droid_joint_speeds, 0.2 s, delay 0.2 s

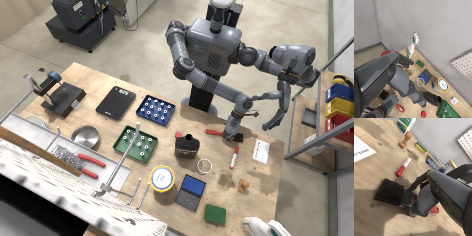R joints 101 -7 -92 79 60 -85 113, 448 280 17, 3 -6 -100, 100 -4 4, 31, tips 14 8 123, 25 67 124, 6 44 73, -13 40 64. L joints 39 91 8 121 89 -92 125, 529 302 404, 49 -63 -60, -51 -77 39, 96, tips 17 13 122, 29 -106 123, 6 -107 125, -18 -107 121. Torso joints 629. Camera 964 148 943, -47 -17 -87, -40 92 4

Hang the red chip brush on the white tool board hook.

[-0.09, 0.61, -0.07, 0.76, -0.13, -0.05, 0.15, 0.84, 0.000, 0.000, 0.000, 0.000, 0.000, 0.000, 0.000, 0.000, -0.008, 0.000, 0.000, -0.008, -0.02, -0.01, 0.02, -0.01, 0.00, 0.00, -0.01, 0.00, 0.000, 0.000, 0.000, 0.000, 0.000, 0.000, 0.000, 0.000, 0.000, 0.000, 0.000, 0.000, 0.000]
